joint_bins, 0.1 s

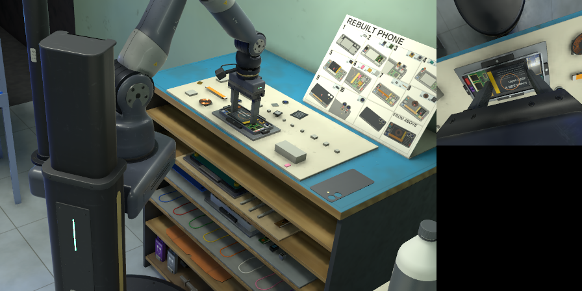R joints 35 37 101 0 42 0, 384 -229 34, 0 0 -100, 57 82 0, 78. Torso joints 512. Base. Camera -1205 -588 879, 83 23 -51, 29 -95 6

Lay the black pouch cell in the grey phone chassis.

128 128 128 128 128 128 198 128 128 128 128
